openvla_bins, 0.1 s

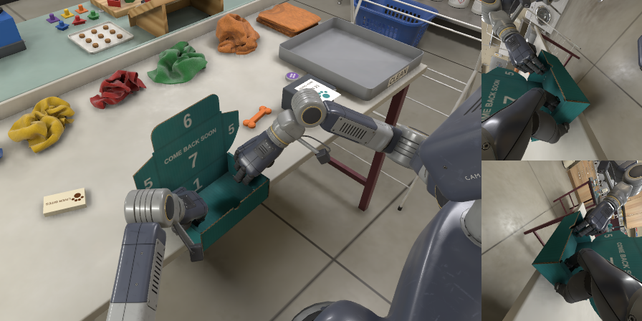R 17 40 1003, -28 41 87, -72 51 -47, 3, tips 14 37 124, 22 55 125, 7 55 124, -10 41 61, -21 39 56. L -126 149 900, -30 54 79, -68 46 -57, 6, tips 15 -36 124, 23 -57 124, 5 -57 124, -10 -44 56, -22 -42 51. Base. Camera 1555, 0 -72 -69

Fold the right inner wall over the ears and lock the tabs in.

128 128 128 127 126 128 0 128 128 128 128 128 128 128 128 128 128 128 126 128 128 128 128 128 128 128 128 128 0 128 128 128 128 128 128 128 128 128 128 128 128 128 128 128 128 128 128
